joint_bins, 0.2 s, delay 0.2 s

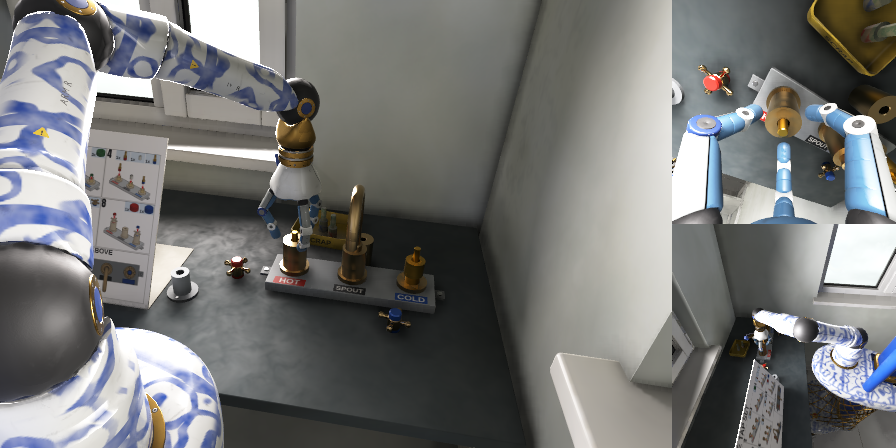R joints -45 62 -65 94 60 66 37, 561 36 98, 0 -1 -100, 29 -96 1, 56, tips 0 -36 146, 31 18 146, -31 18 147. Torso joints 559. Base. Camera -78 -299 564, 79 32 -52, 40 -91 6

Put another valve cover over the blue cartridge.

147 140 131 92 128 141 126 101 128 128 128 128 128 128 128 128 128 129 128 128 128
